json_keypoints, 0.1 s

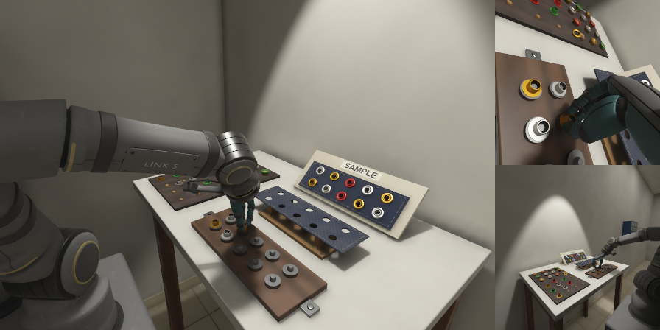R 383 -55 25, 0 0 -100, 77 64 0, 8, tips 12 29 104, 18 50 106, 3 49 105. Base. Camera 106 -458 359, 54 75 -38, 81 -58 0
{"arm": {"points": [383.3, -55.2, 145.2, 372.1, -64.4, 25.2, 393.8, -46.3, 25.1], "thumb": [12.2, 28.6, 104.3], "index": [18.2, 49.8, 105.8], "middle": [3.1, 49.2, 105.3]}, "base": [0.0, 0.0, 0.000]}

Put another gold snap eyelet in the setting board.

{"arm": {"points": [383.4, -55.0, 143.6, 375.3, -61.7, 23.7, 390.6, -48.9, 23.6], "thumb": [13.2, 33.6, 103.3], "index": [17.2, 44.8, 104.8], "middle": [3.2, 48.7, 105.2]}, "base": [0.0, 0.1, 0.000]}
